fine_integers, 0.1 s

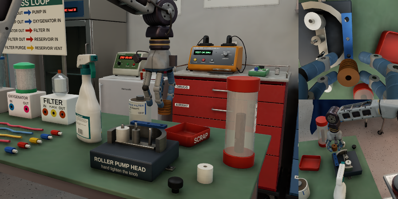R 734 -257 173, -1 0 -100, 100 -2 -1, 33, tips 18 -24 147, 18 25 147, -18 26 147, -18 -26 147. Base. Camera -42 -624 352, 87 45 -20, 46 -89 0
73357,-25727,17262,-22414,-21988,91,3342,1842,-2449,14652,1842,2493,14694,-1842,2565,14703,-1842,-2589,14717,0,0,0

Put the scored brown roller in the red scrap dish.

78663,-26304,17370,-22642,-21830,44,3356,1842,-2472,14711,1842,2552,14701,-1842,2138,14606,-1842,-2091,14517,0,-3,1
